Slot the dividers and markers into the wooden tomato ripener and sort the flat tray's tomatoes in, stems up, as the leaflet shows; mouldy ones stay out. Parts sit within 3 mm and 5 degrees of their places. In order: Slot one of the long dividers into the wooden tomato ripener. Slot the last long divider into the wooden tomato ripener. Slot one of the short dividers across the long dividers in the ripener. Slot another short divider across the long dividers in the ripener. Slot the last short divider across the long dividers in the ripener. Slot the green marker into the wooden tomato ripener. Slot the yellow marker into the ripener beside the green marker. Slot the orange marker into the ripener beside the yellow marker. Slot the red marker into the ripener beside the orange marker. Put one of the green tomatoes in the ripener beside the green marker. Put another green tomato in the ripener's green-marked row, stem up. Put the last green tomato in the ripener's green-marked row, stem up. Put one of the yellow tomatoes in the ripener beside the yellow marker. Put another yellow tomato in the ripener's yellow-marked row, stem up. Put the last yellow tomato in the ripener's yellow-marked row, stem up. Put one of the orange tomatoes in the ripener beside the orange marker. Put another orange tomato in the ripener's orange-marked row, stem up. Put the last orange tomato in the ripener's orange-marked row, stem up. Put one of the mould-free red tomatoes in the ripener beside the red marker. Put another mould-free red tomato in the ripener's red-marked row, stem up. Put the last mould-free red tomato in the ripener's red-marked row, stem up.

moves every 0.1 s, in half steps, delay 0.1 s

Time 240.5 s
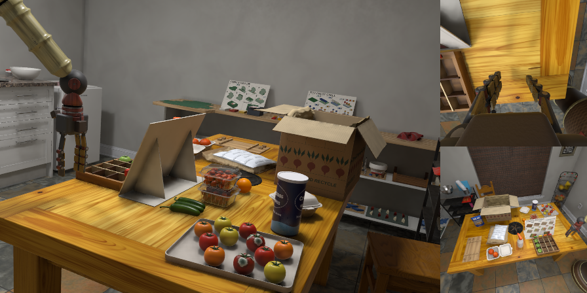C513 R392602564500600500454500411062e322462534

B507479500
B508471500
B510463500
B513455500
R500498500 B515449500
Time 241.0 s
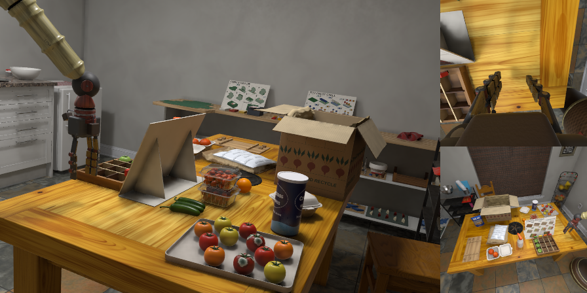C513 R408602556500600500453500411062e337461526

B516444500
B517439500
B519435500
B519432500
B519430500
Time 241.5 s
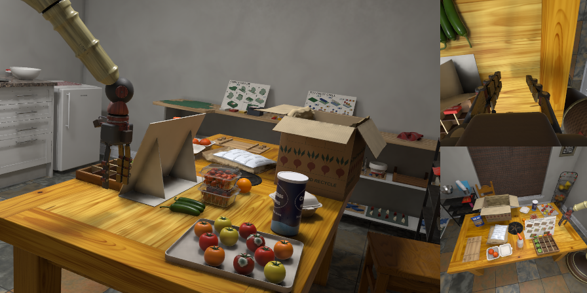C513 R439602542500600500454500411062e368461512

B519430500
B520431500
B519433500
B518435500
B517439500
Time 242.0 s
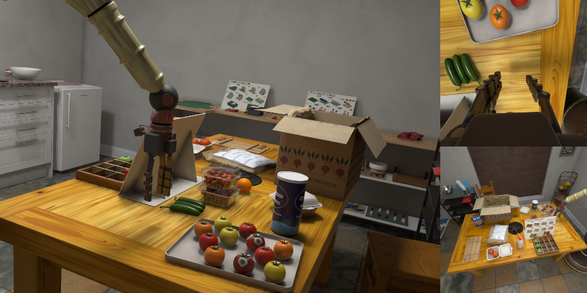C513 R473603526500600500454500411062e402461496

B516445500
B514451500
B512457500
B510464500
B508472500
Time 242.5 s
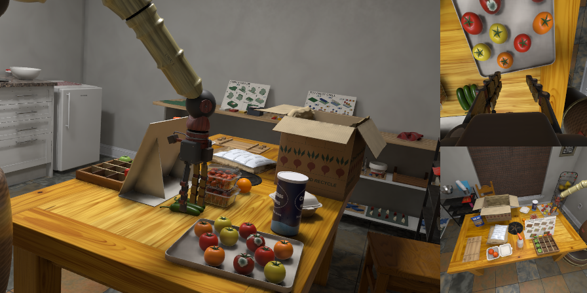C513 R496603515500600500454500411062e425461486

B505480500
B503489500
hold
hold
hold
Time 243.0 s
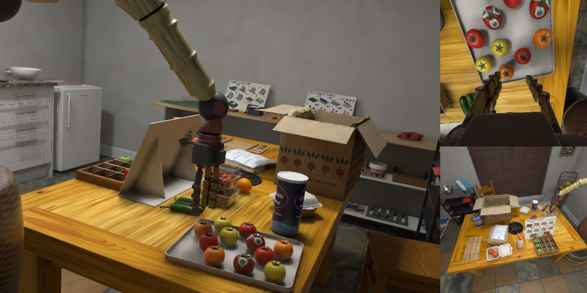C513 R501602513500600500454500411062e430461483

hold
hold
hold
hold
hold
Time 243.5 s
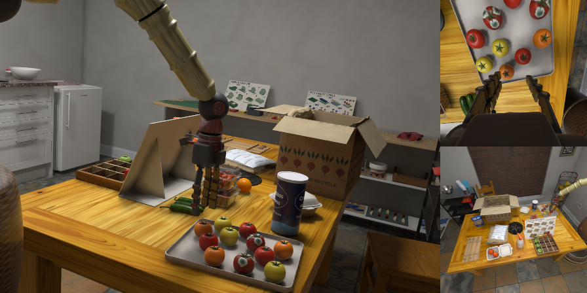C513 R502603513500600500454500411062e431461483

R510496488
R525496474
R545498456500502500500
R562498443
R571496436500502500500
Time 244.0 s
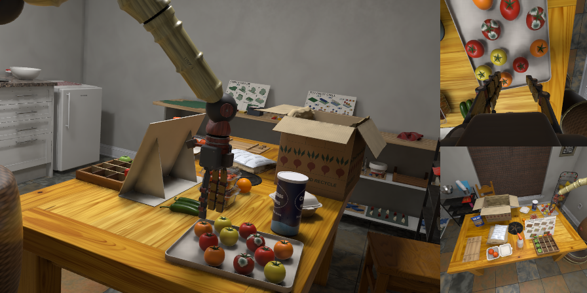C513 R511603505500600500453500412062e436464479

R574494433500504500500
R573496431
R573496431501502497500
R573496431499502498500
R575496430499504498500
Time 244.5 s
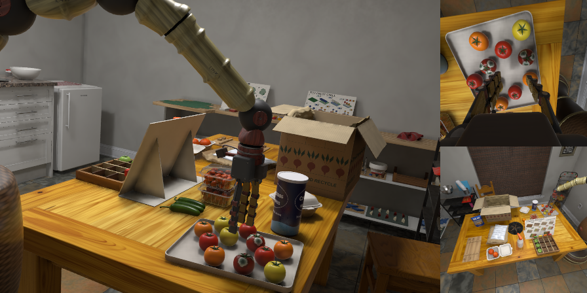C513 R531602486499600500451500413062e446473469

R574496433
R571500435
R560508444498502496500
R544518458
R524520477
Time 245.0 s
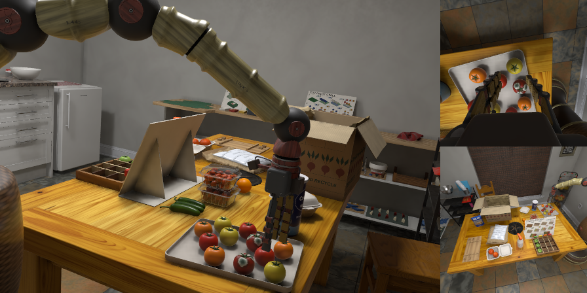C513 R549605471499600500449500414062e456486462

R508518489
R499510498
hold
hold
hold
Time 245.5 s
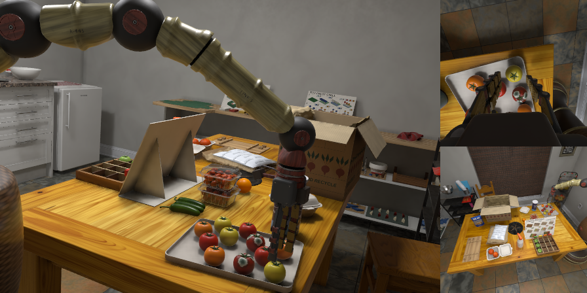C513 R550608469500600500449500414062e457489461

R496518497
R498538496
R496546497501500502500
R498534501
R496516500
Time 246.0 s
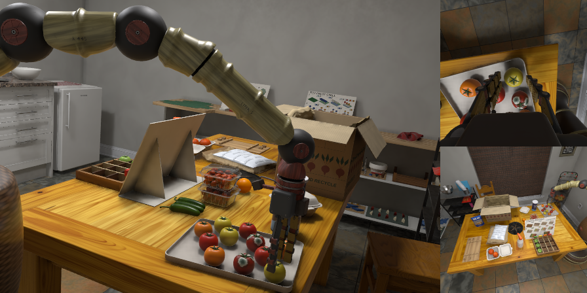C513 R551617469499600500449500414062e459495461

R496502500
hold
R496496500500500500481
hold
hold
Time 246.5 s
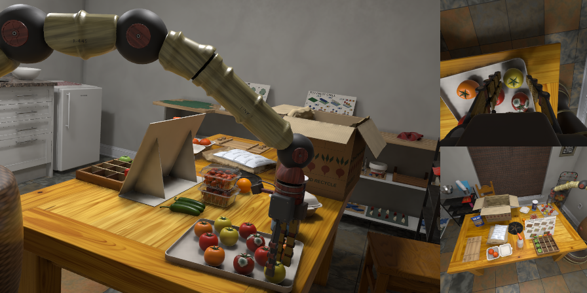C513 R550618469499600500449500414062e459495461

hold
hold
hold
hold
hold
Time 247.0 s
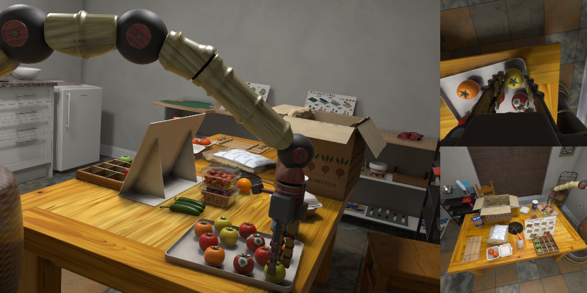C513 R550618469499600500449500414046e460495461

hold
hold
R497476499
R497452499
R496422502
R486410507
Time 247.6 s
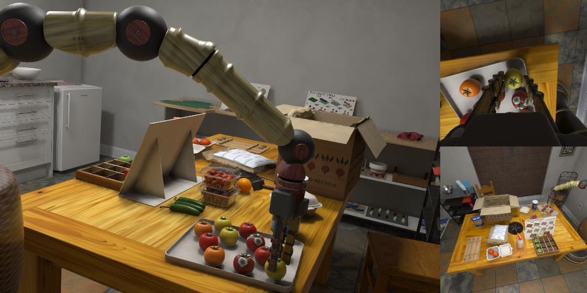C513 R550612469500600500449500414046e457490461

R467412523
R443430539500500500500
R421458552
R410480562500498500500
R404494564
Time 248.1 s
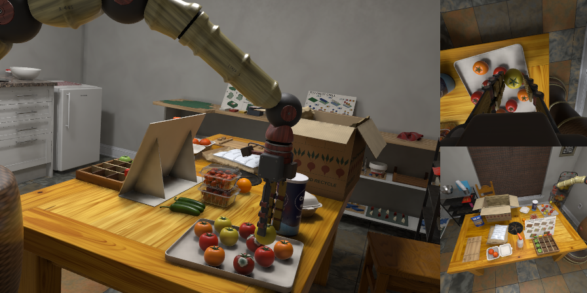C513 R537595478501600500449500414046e445471466

R406494563
R405496561501498502500
R404496564
R404496564
R404494564501498502500
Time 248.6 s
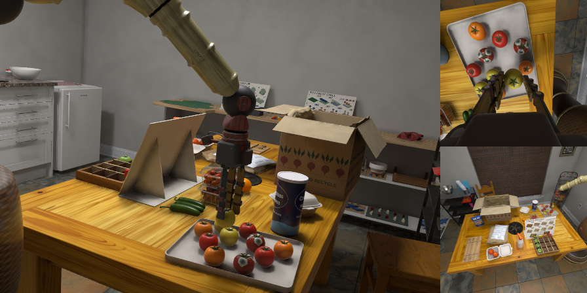C513 R513595496501600500450500413046e432459474

R406494563
R404496564
R406496563
R404496564501498502500
R406494563
